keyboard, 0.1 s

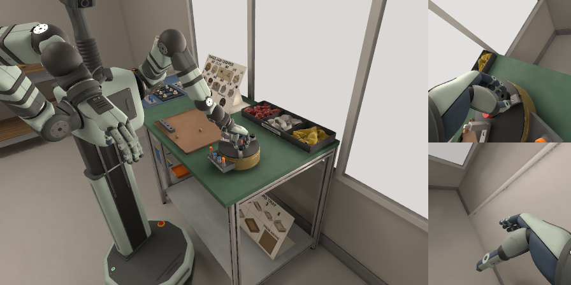R -216 304 474, 0 100 0, 81 0 -59, 81, tips 13 -10 103, 18 89 104, 3 89 105, -11 90 102. L 65 639 941, 0 100 0, -94 0 -35, 17, tips 12 -24 104, 20 -54 105, 5 -53 105, -9 -36 47. Base. Camera 762, -4 54 84, 100 7 0

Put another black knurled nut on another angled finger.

L> f3 x15
